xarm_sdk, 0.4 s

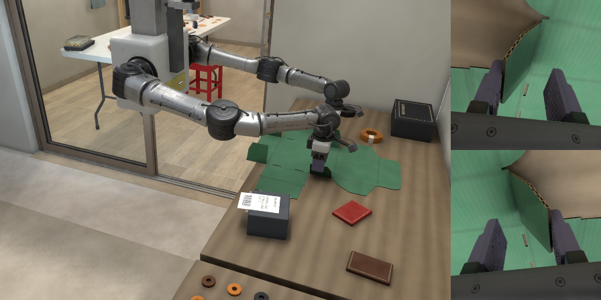R 710 -132 58, 1 5 -100, 0 -100 -5, 51. L 709 123 58, 1 -5 -100, 0 -100 5, 48. Base. Camera 802 -1311 739, -30 82 -49, 93 36 3
right.set_servo_cartesian([710.1, -132.5, 58.3, -177.0, -0.6, 0.1])
right.set_gripper_position(458)
left.set_servo_cartesian([709.0, 123.2, 58.4, 176.9, -0.5, 0.1])
left.set_gripper_position(430)
base.move(0.0, 0.0, 0.0)

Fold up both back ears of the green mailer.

right.set_servo_cartesian([708.4, -107.7, 70.5, -173.2, -3.8, 0.0])
right.set_gripper_position(350)
left.set_servo_cartesian([707.0, 99.9, 70.4, 173.5, -4.0, 0.2])
left.set_gripper_position(349)
base.move(0.0, -0.1, 0.0)
